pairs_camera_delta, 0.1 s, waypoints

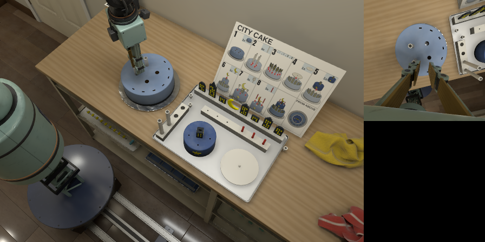R -169 -213 1092, 3 47 88, 50 76 -42, 28. Base. Camera 1044, -3 -47 -88

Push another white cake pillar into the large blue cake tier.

position x=+65 y=+83 z=-58 rotation rx=-0.4 ry=+2.1 rz=+4.8 grip=+8 | base forward=+0 left=+0 turn_left=+0.0
